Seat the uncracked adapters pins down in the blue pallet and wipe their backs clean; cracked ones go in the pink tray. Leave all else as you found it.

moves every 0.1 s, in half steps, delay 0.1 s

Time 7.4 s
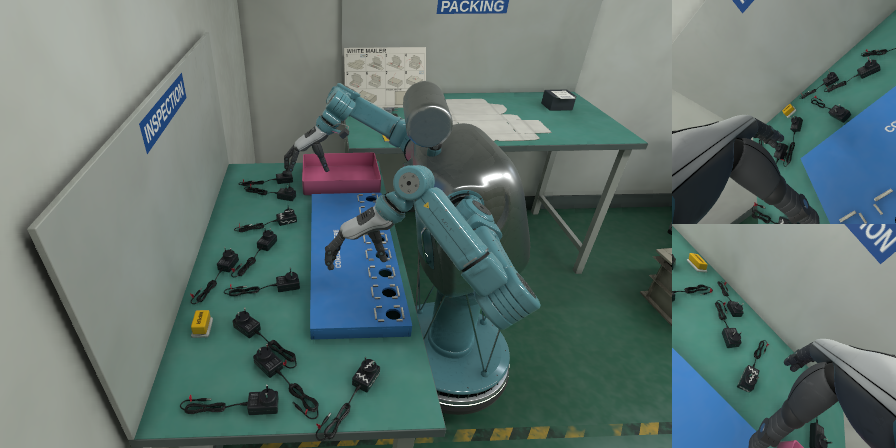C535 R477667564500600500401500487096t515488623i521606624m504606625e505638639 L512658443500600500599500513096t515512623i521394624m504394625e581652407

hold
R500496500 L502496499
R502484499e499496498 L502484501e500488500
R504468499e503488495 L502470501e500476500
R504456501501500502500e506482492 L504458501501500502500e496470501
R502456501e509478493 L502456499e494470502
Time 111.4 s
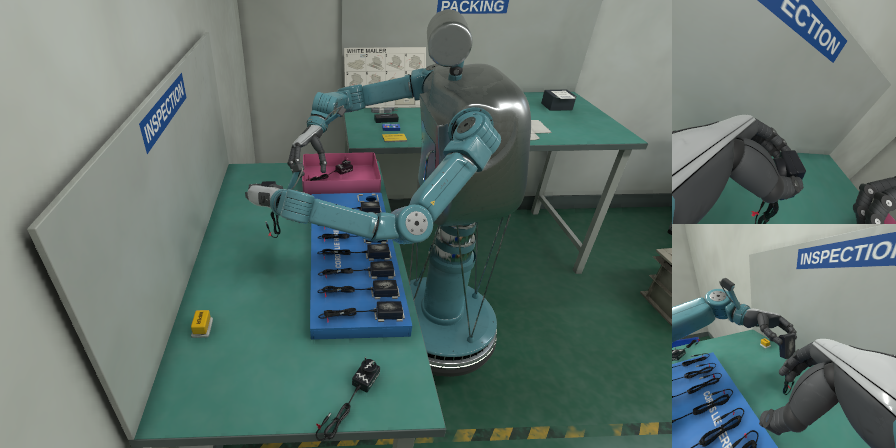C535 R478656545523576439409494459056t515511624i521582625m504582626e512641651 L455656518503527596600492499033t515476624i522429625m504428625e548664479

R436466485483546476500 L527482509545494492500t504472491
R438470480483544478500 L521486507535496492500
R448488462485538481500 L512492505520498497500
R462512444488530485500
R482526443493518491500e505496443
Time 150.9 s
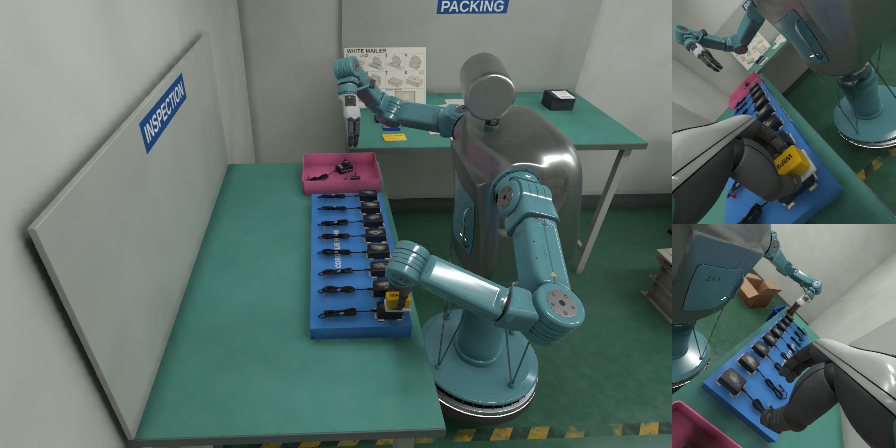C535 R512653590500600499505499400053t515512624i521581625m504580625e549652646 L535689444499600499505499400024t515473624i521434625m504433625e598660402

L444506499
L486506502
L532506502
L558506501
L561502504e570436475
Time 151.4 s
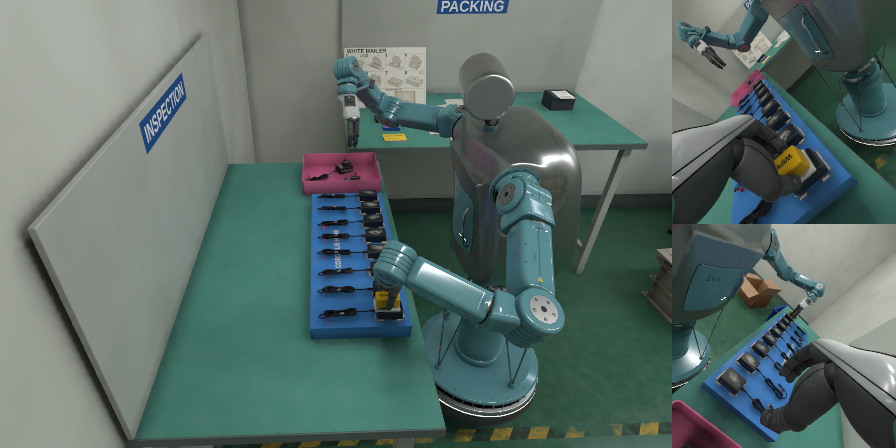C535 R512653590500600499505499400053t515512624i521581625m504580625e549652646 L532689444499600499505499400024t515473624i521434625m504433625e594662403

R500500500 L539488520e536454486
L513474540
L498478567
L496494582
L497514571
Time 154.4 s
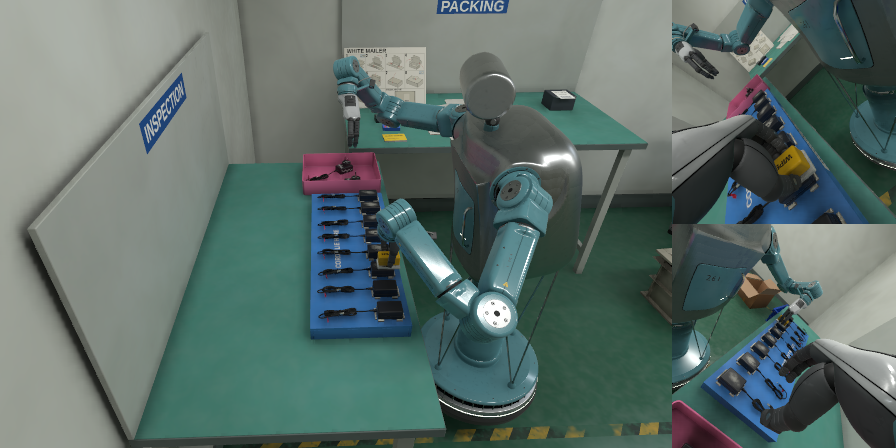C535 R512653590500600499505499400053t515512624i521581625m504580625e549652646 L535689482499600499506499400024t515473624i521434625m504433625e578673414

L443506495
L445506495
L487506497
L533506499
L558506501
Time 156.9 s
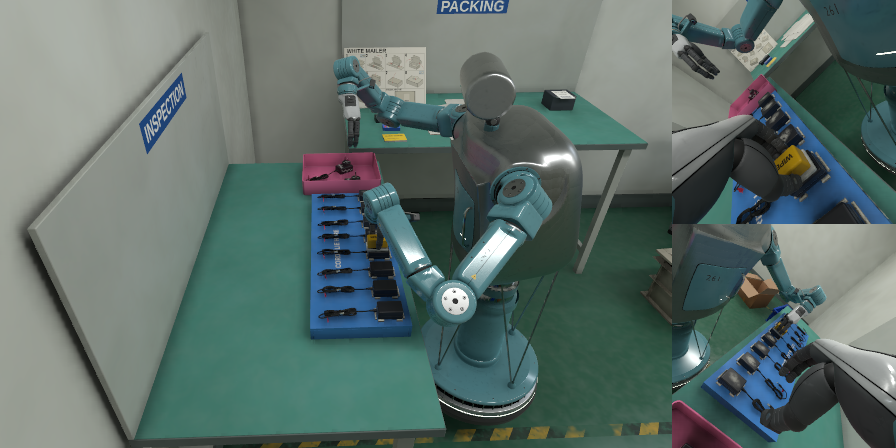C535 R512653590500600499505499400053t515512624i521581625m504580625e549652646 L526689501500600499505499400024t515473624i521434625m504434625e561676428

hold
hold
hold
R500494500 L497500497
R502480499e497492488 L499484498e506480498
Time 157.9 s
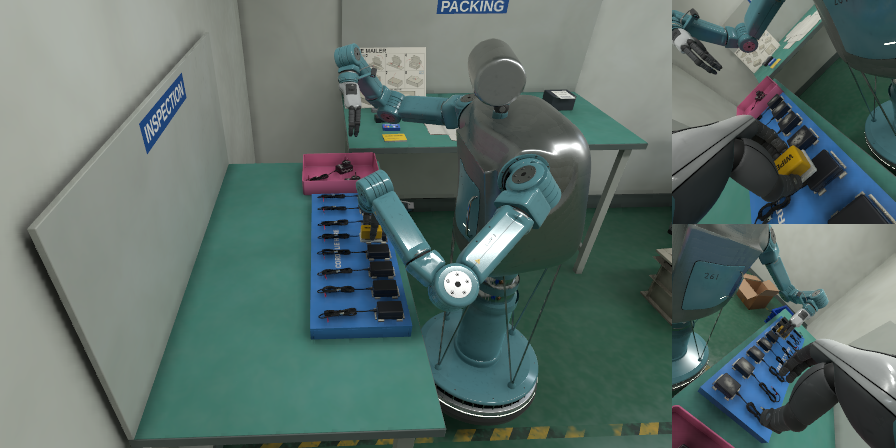C535 R513643590500600499505499400053t515512624i521581625m504580625e549645641 L524680500499600499505499400024t515473624i521434625m504434625e563665430

Le499498502
L498500501
hold
hold
R506504523e520492526 L500486506
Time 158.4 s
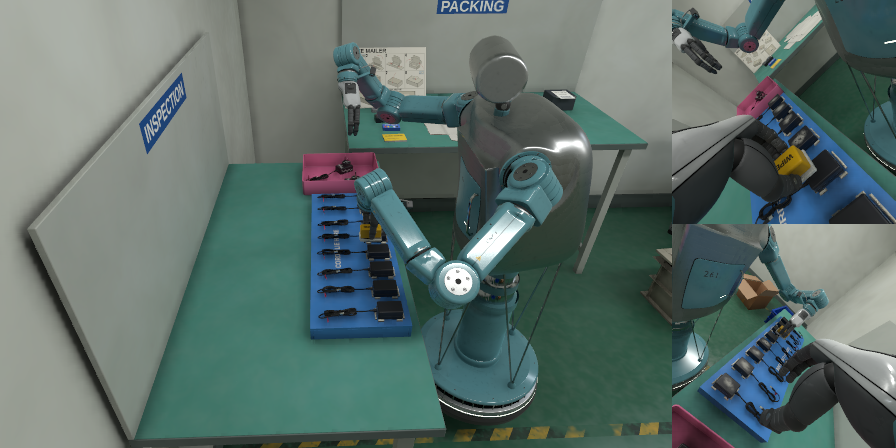C535 R512643590500600499505499400053t515512624i521581625m504580625e548646641 L523680500500600499505499400024t515473624i521434625m504434625e563665430

R516512550e544482554 L500478516
R523516577e568474575 L500488539
R527520592499500498500e581468577 L499508558
R530522600e585472568 L497520571
R530522600e579482553 L497526571
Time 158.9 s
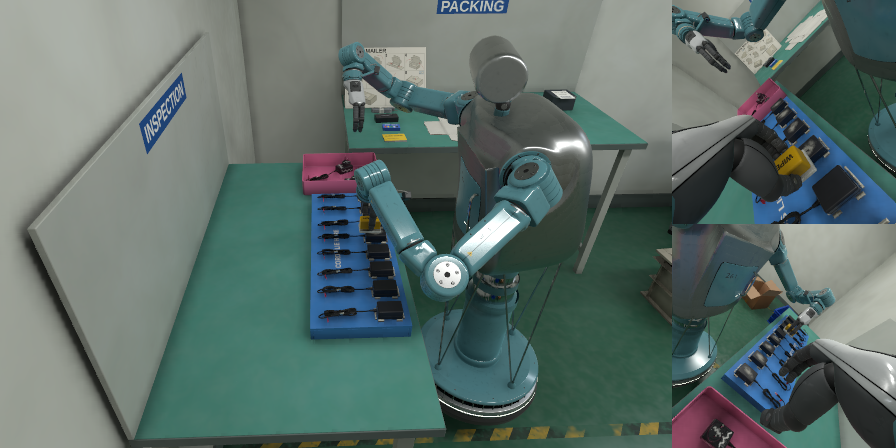C535 R517647607501600499505499400053t515512624i521581625m504581625e561641655 L523679510500600499505499400024t515473624i521434625m504434625e558665435

R531522597 L497536551
R527520592 L499544527
R523516577 L501540510
R518512557 L501528502
R510508530 L500514500
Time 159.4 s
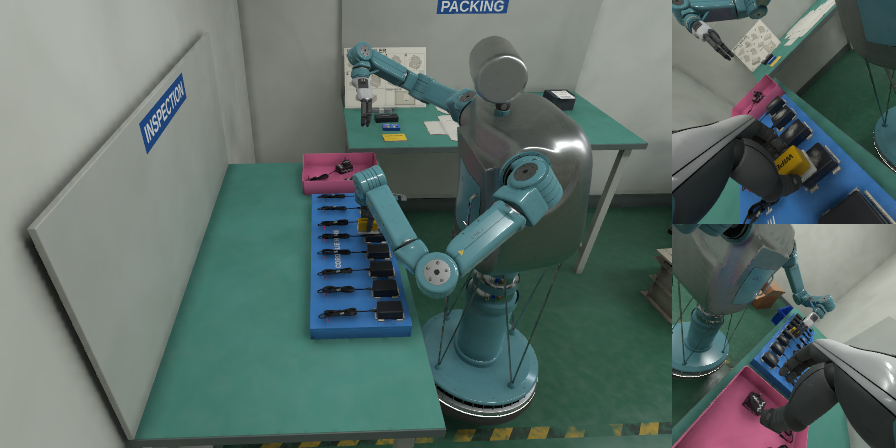C535 R525652632501600499505499400053t515512624i521581625m504580625e581636666 L523689519500600499505499400024t515473624i521434625m504434625e557670442

hold
R500500500
hold
L504504499
L525504499
L548506501
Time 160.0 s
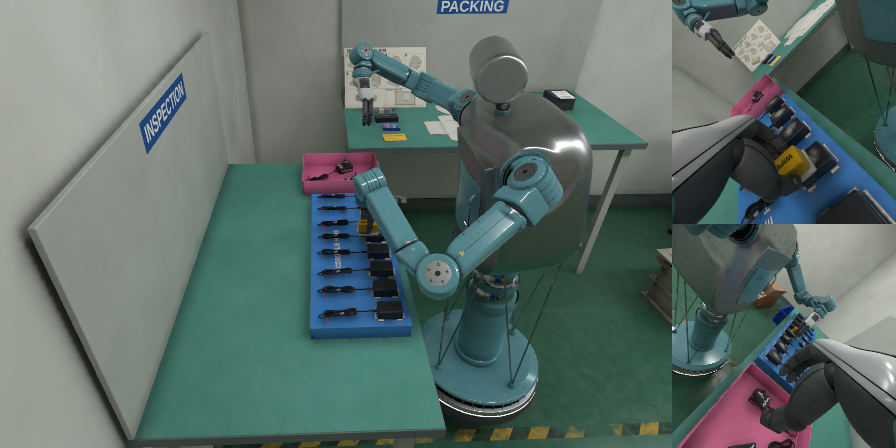C535 R525653633501600499505499400053t515512624i521581625m504580625e582636666 L523689519499600499505499400024t515473624i521434625m504434625e558671442

L563506501
L556506501
L515506500
L468506498
L443506497
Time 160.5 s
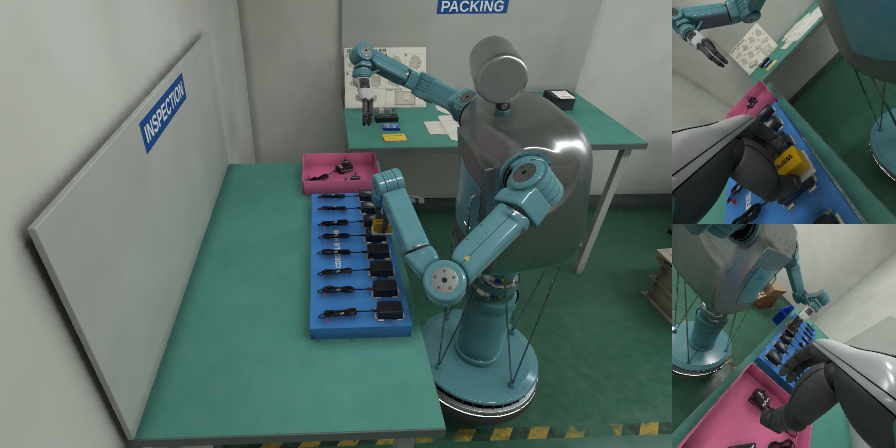C535 R525652633501600499505499400053t515512624i521581625m504581625e582636666 L532689520499600499505499400024t515473624i521434625m504434625e560672440

L445506495
L486506495
L531506500
L558506501
L561504504
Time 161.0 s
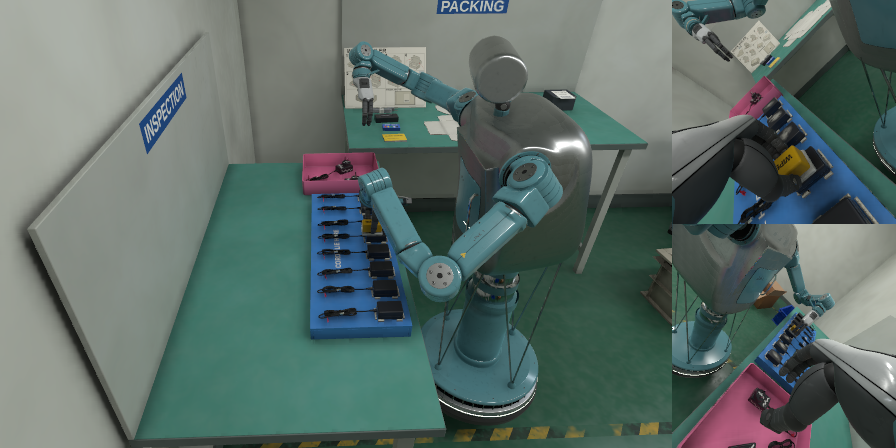C535 R525653633501600499505499400053t515512624i521581625m504581625e582636666 L529689520499600499505499400024t514473624i521434625m504434625e560672440

L538488519
L514474538
L500476566
L496492584
L497516571
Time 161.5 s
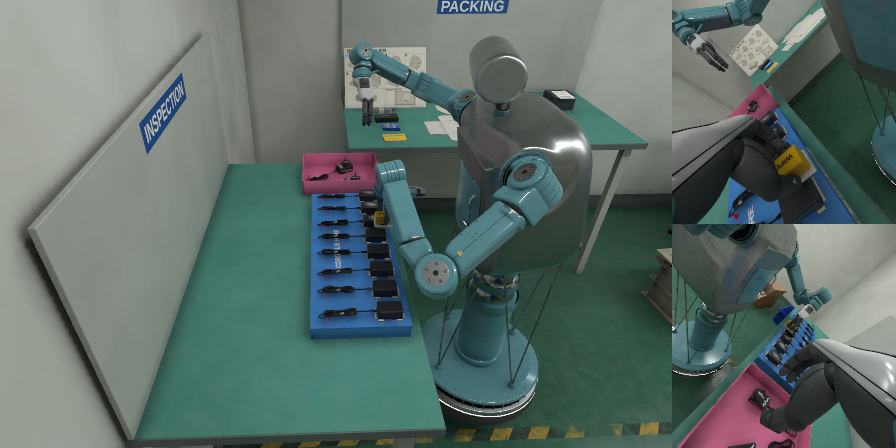C535 R525653633501600499505499400053t515512624i521581625m504581625e582636666 L535685528500600499505499400024t515473624i521434625m504434625e556672446

L494530545
L474524520
L454510504
L439506498
L443506495
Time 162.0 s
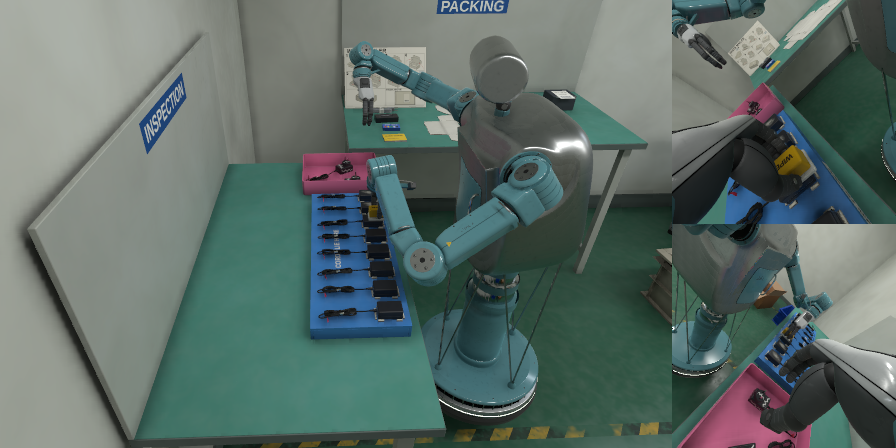C535 R525652633501600499505499400053t515512624i521581625m504581625e582636666 L529689539500600499505499400024t515473624i521434625m504434625e552671457

L484506496
L532506497
L558506499
L556506499
L514506498
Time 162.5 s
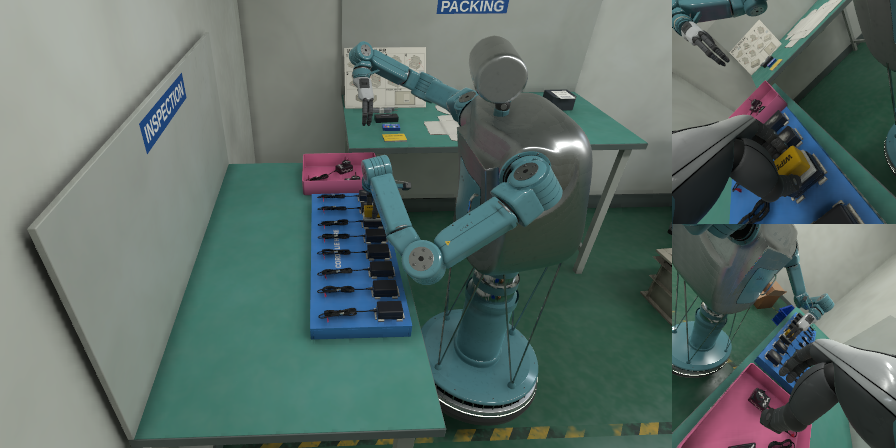C535 R525653633501600499505499400053t515512624i521581625m504580625e582636666 L530689539499600499505499400024t514473624i521435625m504434625e552672456

L470506496
L443506495
L439504498
L460488513
L483474536
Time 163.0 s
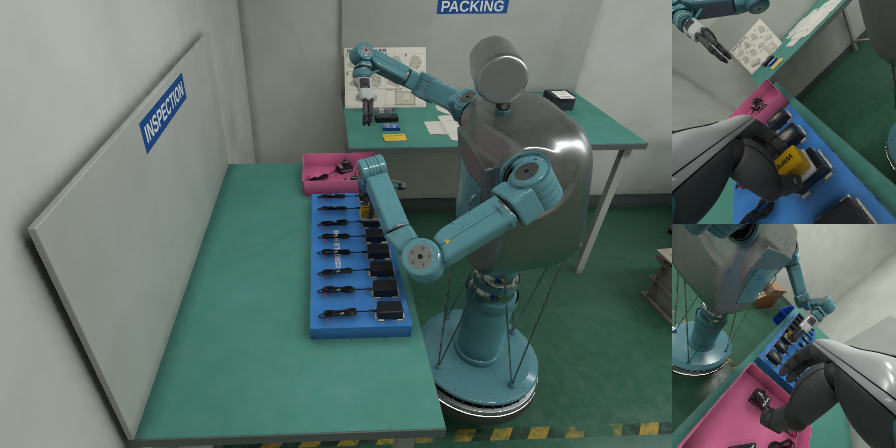C535 R525653633501600499505499400053t515512624i521581625m504581625e582636666 L524689539500600499505499400024t515473624i521435625m504434625e551670457

L495476566
L496492582
L496516569
L502530545
L525524522
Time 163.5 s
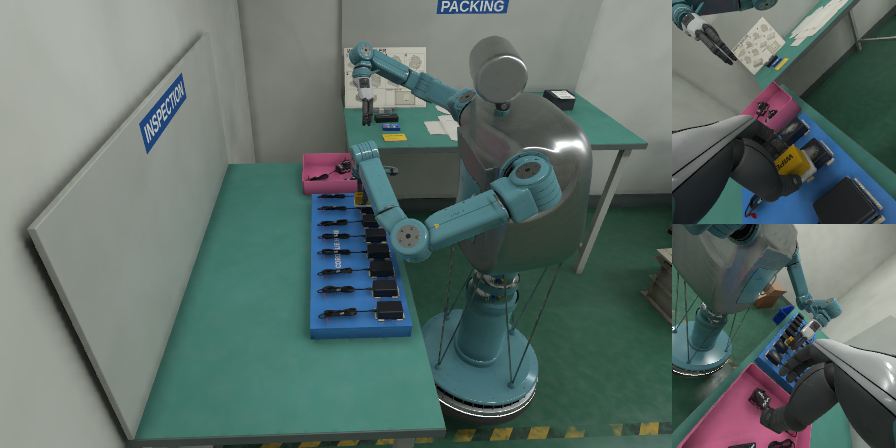C535 R525653633501600499505499400053t515512624i521581625m504580625e582636666 L521688556500600499505499400024t515473624i521434625m504434625e547667473

L548508510
L561506504
L556506501
L514506498
L468506496
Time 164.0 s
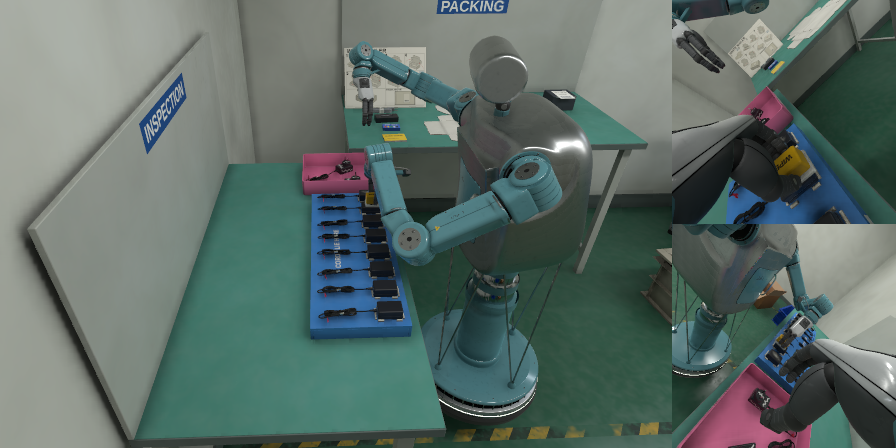C535 R525653633501600499505499400053t515512624i521581625m504580625e582636666 L532689558499600499505500400024t514473624i521435625m504434625e549670472

L443506495
L445506495500500500500
L486506495
L531506498
L558506499
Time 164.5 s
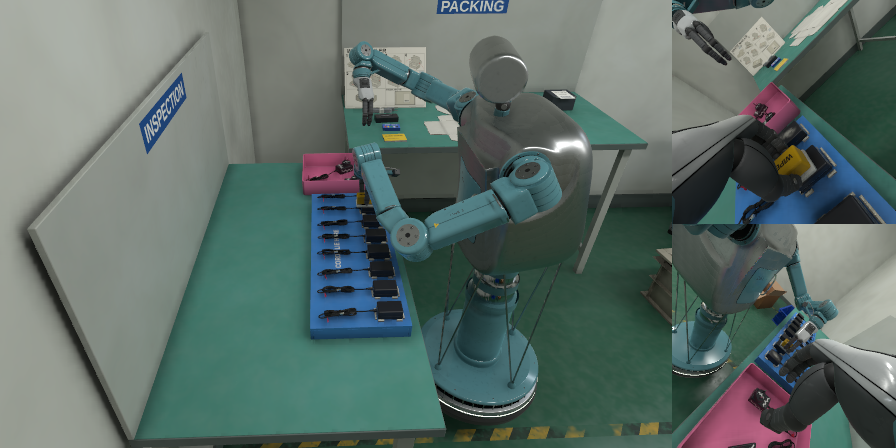C535 R525653633501600499505499400053t515512624i521581625m504581625e582636666 L523689558499600500505500400024t515473624i521435625m504434625e547668473

L559504503
L538488519
L514474538
L499476565e482464555
L498492582e479448558
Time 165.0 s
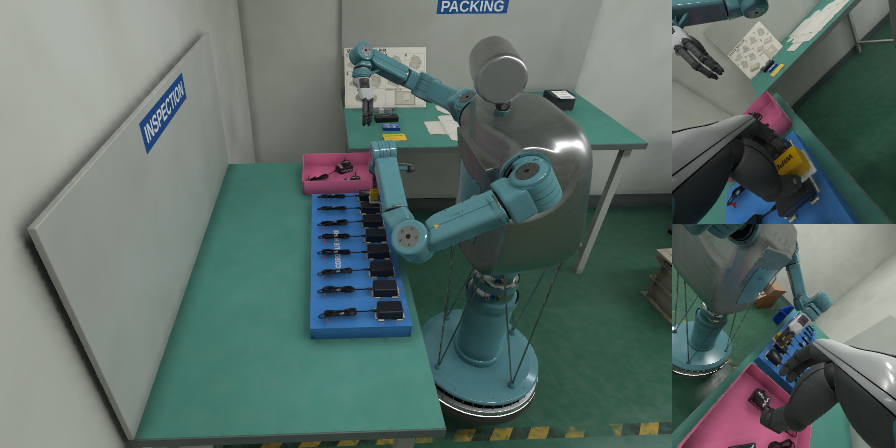C535 R525653633501600499505499400053t515512624i521581625m504581625e582636666 L534686564499600499505499400024t515473624i521435625m504434625e547667479

L497516571e483456542
L494530545e489472522
L474524520e487472504
L451508503e482458497
L439506496e482452495
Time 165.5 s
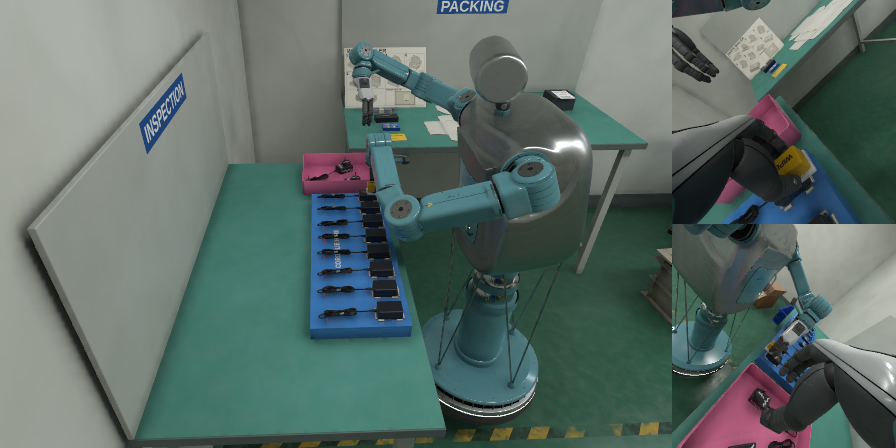C535 R525652633501600499505499400053t515512624i521581625m504581625e582636666 L530689577499600499505499400024t515473624i521435625m504434625e542656485

L443506495e484452496
L484506496e487460489
L531506498e489464482
L558506499e491462482
L556506499t504475492m501508497e492470488
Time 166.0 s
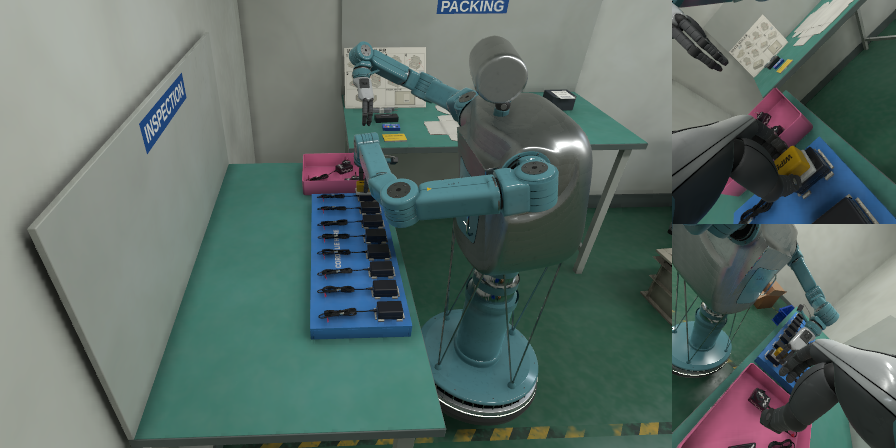C535 R525653633501600499505499400053t515512624i521581625m504580625e582636666 L525689577499600500505500400024t514473624i521435625m504434625e539646483

L516506498e497488497
L468506496e501500502
L445506496
L443506495
L462506496
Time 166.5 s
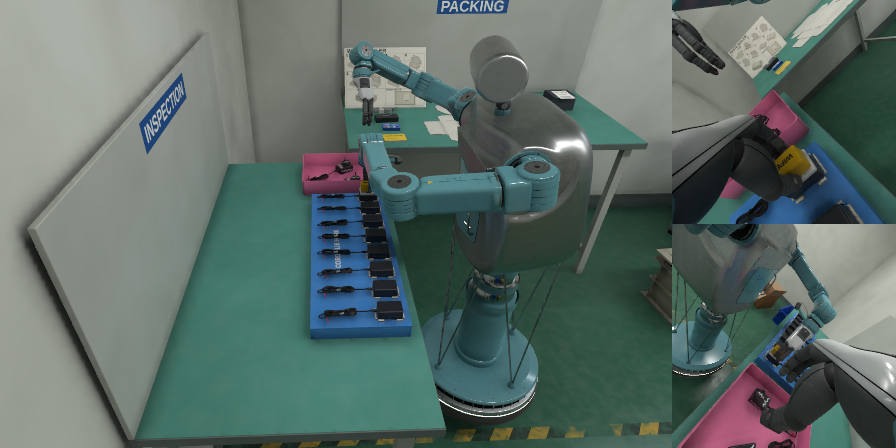C535 R525652633501600499505499400053t515512624i521581625m504581625e582636666 L523689577499600500505500400024t516473624i521434625m505434625e539642483

hold
hold
hold
L497478497e497480497
L495450491e492452492
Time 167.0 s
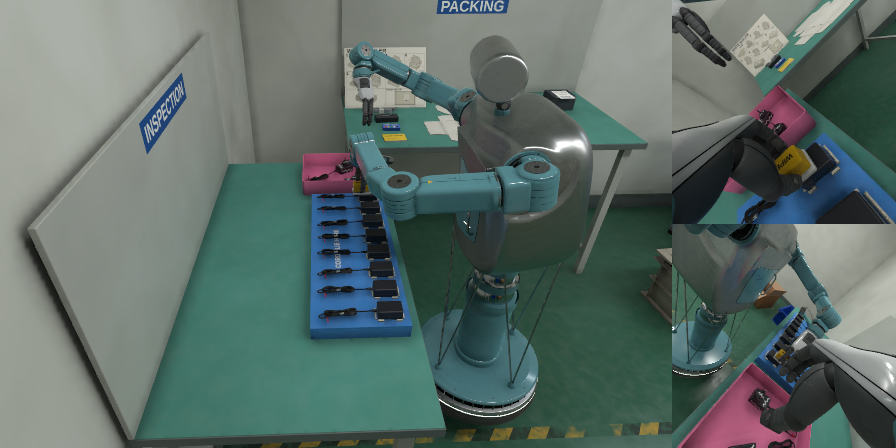C535 R525652633501600499505499400053t515512624i521581625m504581625e582636666 L520689577499600500505500400024t516473624i521434625m505434625e539643484

L489426474e492444477
L481418453e493452460
L469424434e496464447
L461436419e500474438
L457442412e502478439
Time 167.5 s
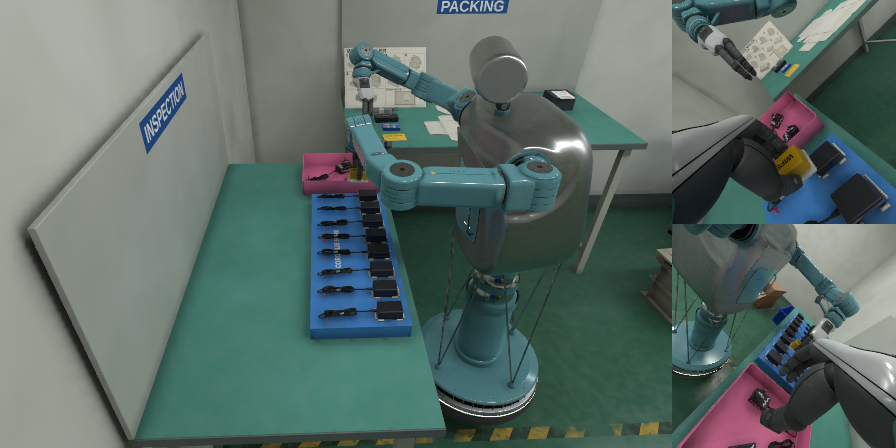C535 R525653633501600499505499400053t515512624i521581625m504580625e582636666 L515670565499600499505499400024t516473624i521435625m505434625e537630473

L460444414e505478443
L460444416
L461446419
L469456432
L476468449
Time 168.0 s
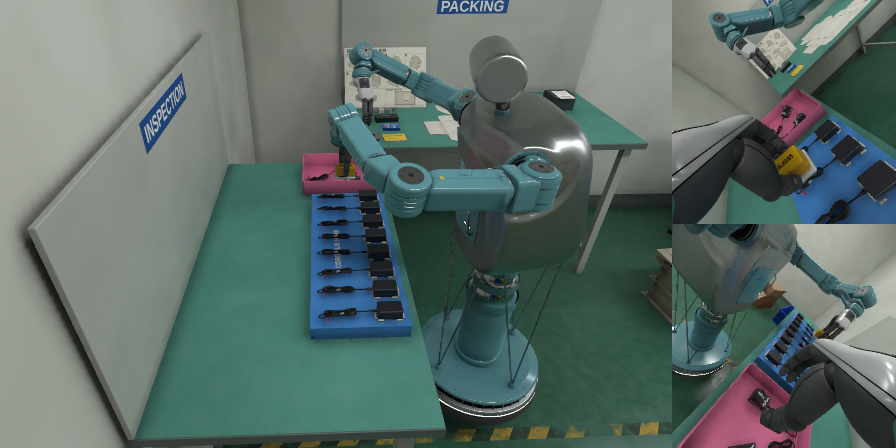C535 R525653633501600499505499400053t515512624i521581625m504580625e582636666 L504655543499600500505500400024t516473624i521435625m505434625e539625459

L486482473
hold
hold
hold
hold
B501501500
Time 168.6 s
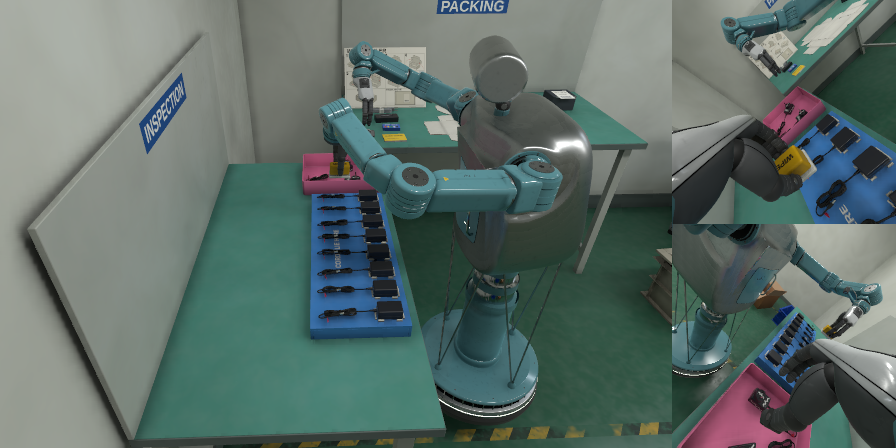C535 R525653633501600499505499400053t515512624i521581625m504580625e582636666 L502652538499600499505499400024t516473624i521435625m505434625e539624458

L500500500 B506507500
B516517500
B526528500
B533536500
B536540500
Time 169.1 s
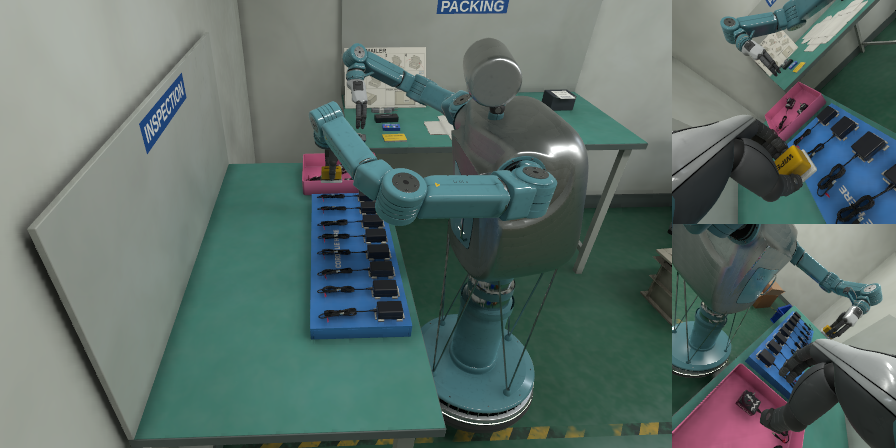C535 R516653621501600499505499400053t515512624i521581625m504580625e572636654 L492652526499600499505499400024t516473624i521435625m505434625e530624446

B534538500
B528531499
B518520499
B508508500
hold
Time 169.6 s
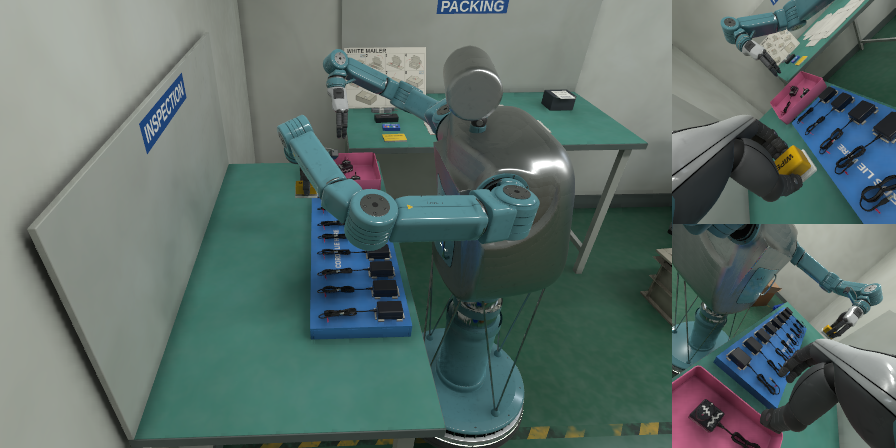C535 R503653606501600499505499400053t515512624i521581625m504581625e560636639 L480652511500600500505500400024t516473624i521435625m505434625e517624431

hold
hold
hold
hold
hold
R500504500 L500504500e497512503
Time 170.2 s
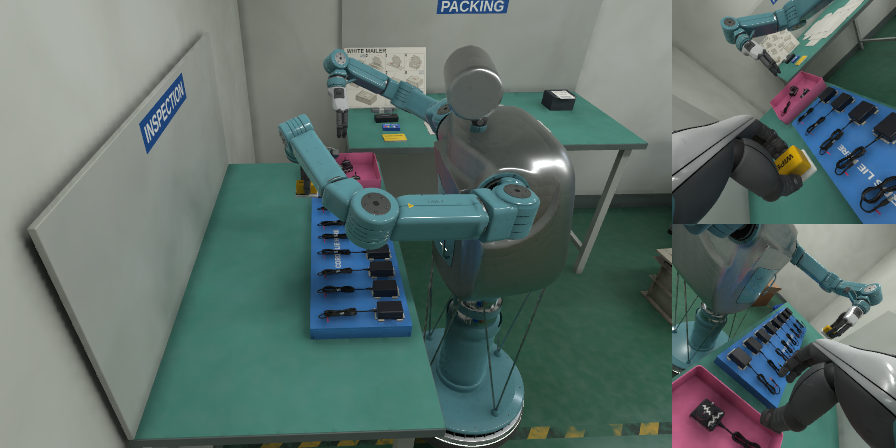C535 R504653607501600499505499400053t515512624i521581625m504581625e560636640 L480652512499600499505499400024t516473624i521435625m505434625e518624432

R498516501e493522498 L498516501e491540507
R498532499e489544499 L498532501e486570510
R496546499499500498500e492554500 L496546501499500498500e484586509
R498554501e494554502 L498556499e482590509
R500552500e499550502 L499554498e485582504
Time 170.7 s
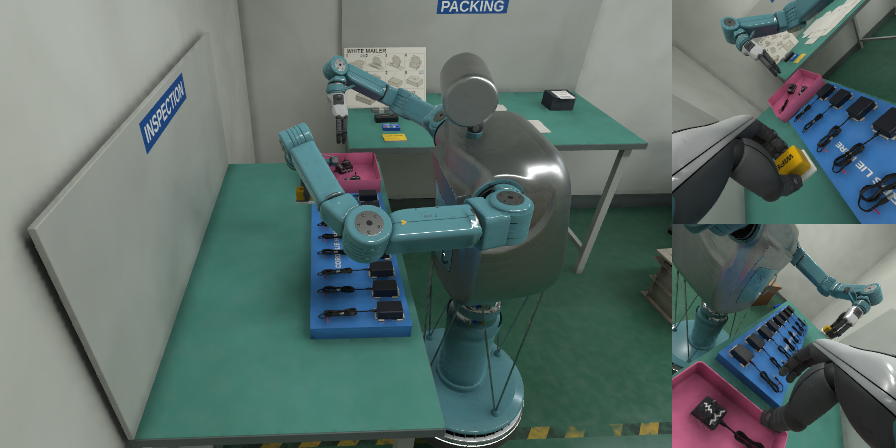C535 R503659607501600499505499400053t515512624i521581625m504581625e559643640 L480658512500600499505499400024t516473624i521435625m505434625e515637433

R500544500e499544504 L500542500e485566504
R500540500e499540504 L501538502e485562504
R500540500e499540504 L501540502e485562504
R500538500e501538504 L500540500e485560504
R502536501e502534506 L502536499e485558504
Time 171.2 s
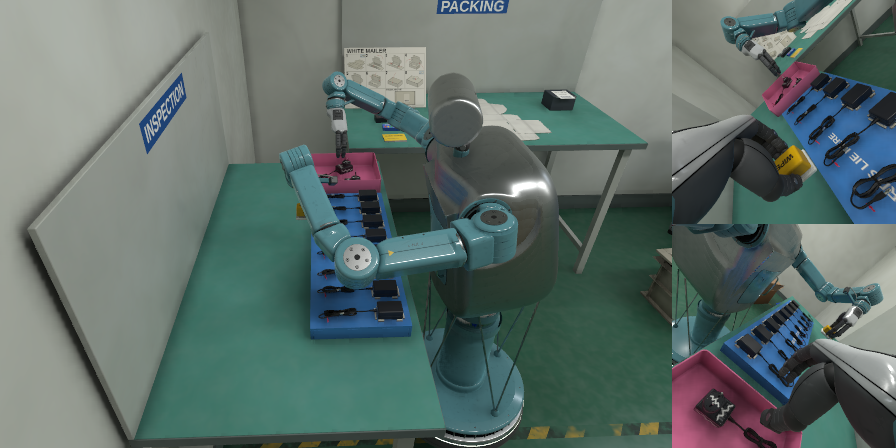C535 R503672607501600499505499400053t515512624i521581625m504581625e559655641 L480671512500600499505499400024t516473624i521435625m505434625e511656434

R502532501e501534504 L502530499e483558507
R502522499e497534503 L502520501e484548509
R504506499501500502500e496524499 L502506501501500502500e491526507
Le499508504
hold
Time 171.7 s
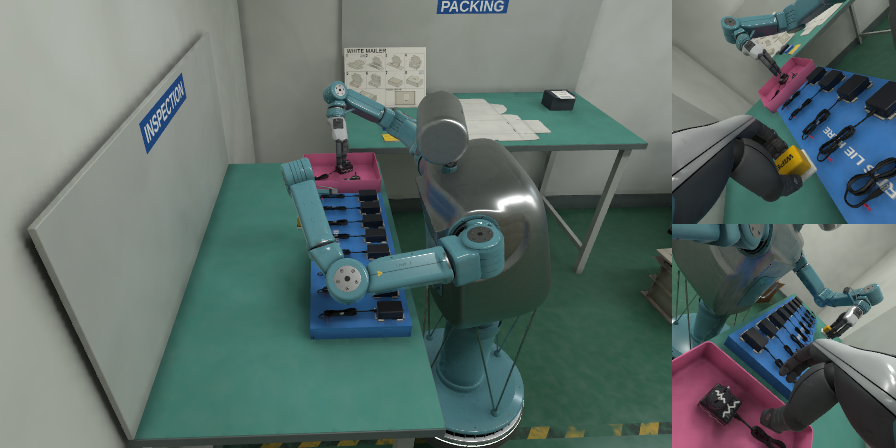C535 R503678607500600499505499400053t515512624i521581625m504580625e559664642 L480677512499600500505500400024t516473624i521435625m505434625e507669436

hold
hold
L482500478500486500500
L463500454500472500500
L445500434500460500500
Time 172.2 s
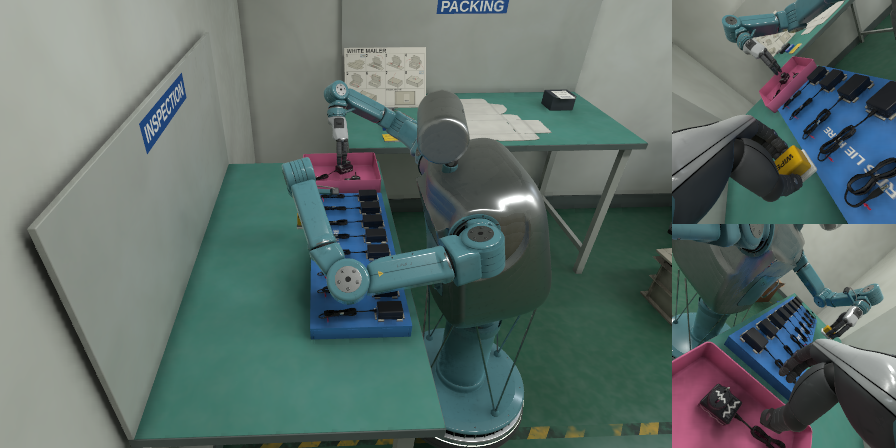C535 R504678607500600499505499400053t515512624i521581625m504580625e559664642 L479677510499600499509499400024t516473624i521435625m505434625e507669435

L434500425500454500500
L430500420500450500500
L430500418500448500500
L427500416500446500500
L427500416500446500500
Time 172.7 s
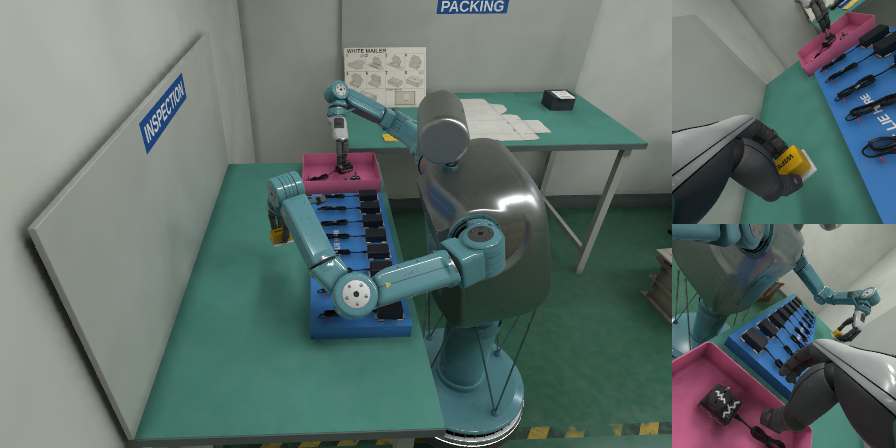C535 R503678607500600499504499400053t515512624i521581625m504581625e559664642 L460677488500600500553500416024t516473624i521435625m505434625e511668421

L427500416498446501500
L428500418498448501500
L428502418500448500500
L428502418500448500500
L427500416498446501500
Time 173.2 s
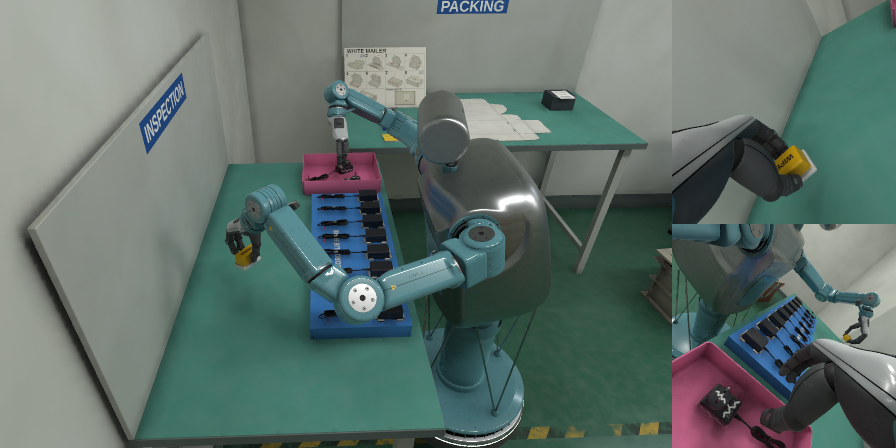C535 R504678607500600499504499400053t515512624i521581625m504580625e559664642 L441677466501600500587499451024t516473624i521435625m505434625e512664418

L428500418498446501500
L428502418498448501500
L431510422498450501500
L444538441498460501500
L462572461499472502500
